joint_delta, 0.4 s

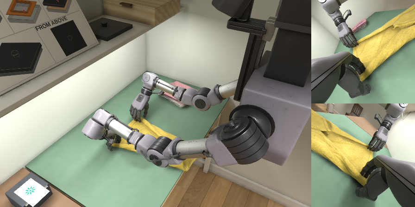R joints 43 -4 57 35 -93 -77, 612 -126 19, 0 2 -100, 11 99 2, 35, tips 15 22 124, 23 72 125, 5 73 125, -13 71 122, -33 72 109. L joints 44 -5 55 34 -92 -78, 613 121 18, 0 -1 -100, -10 100 -1, 38, tips 15 -21 124, 23 -74 125, 5 -74 125, -13 -73 121, -33 -72 109. Torso joints 493. Base. Camera 5 745 938, 40 -68 -61, -86 -52 1

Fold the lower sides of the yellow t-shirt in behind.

R500509500514498497489t501508499i500495499m500497500r500494500l502494500 L499507503513498498490t500495500i500504500m500505500r500507500l501506500 B500500500
